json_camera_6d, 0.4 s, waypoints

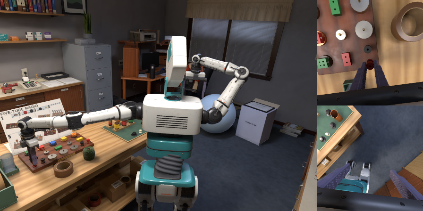R 243 -73 1496, -5 93 37, 100 7 -3, 128. L -748 336 1264, -5 93 38, 77 28 -57, 22. Base. Camera 884, 5 -93 -37
{"right": {"position": [0.243, -0.073, 1.496], "rotation": [0.052, -0.371, 0.927, 0.997, 0.068, -0.028], "gripper": 0.128}, "left": {"position": [-0.748, 0.336, 1.264], "rotation": [0.636, -0.260, 0.727, 0.770, 0.276, -0.575], "gripper": 0.022}, "base": [0.000, 0.000, 0.000]}

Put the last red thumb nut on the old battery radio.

{"right": {"position": [0.242, -0.072, 1.496], "rotation": [0.052, -0.371, 0.927, 0.997, 0.068, -0.029], "gripper": 0.128}, "left": {"position": [-0.749, 0.341, 1.266], "rotation": [0.636, -0.260, 0.727, 0.770, 0.277, -0.574], "gripper": 0.000}, "base": [0.000, 0.000, 0.000]}
